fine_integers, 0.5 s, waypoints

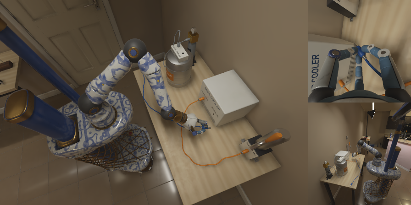R 574 -255 920, 70 -36 -62, -56 28 -78, 13, tips 0 -13 145, 15 5 146, -14 5 146. Base. Camera 297 -464 1760, 7 49 -87, 93 -34 -11
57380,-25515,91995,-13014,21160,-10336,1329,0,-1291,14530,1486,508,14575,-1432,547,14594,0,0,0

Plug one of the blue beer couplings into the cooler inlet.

59731,-20051,90683,-16281,17119,-8337,0,0,-903,14346,243,109,13988,-138,145,13995,-14,-1,-1
